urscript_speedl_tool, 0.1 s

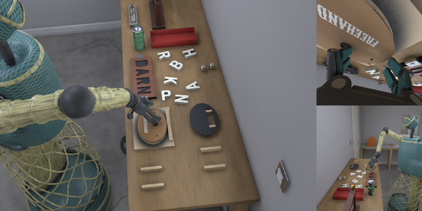R -85 1417 1136, 52 82 23, -38 -2 93, 92. Camera 1470, -3 77 64, 100 4 0

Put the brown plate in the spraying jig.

speedl(in_tool([0.010, -0.002, 0.016, 0.00, 0.00, 0.00]), a=5)
rq_move(64)
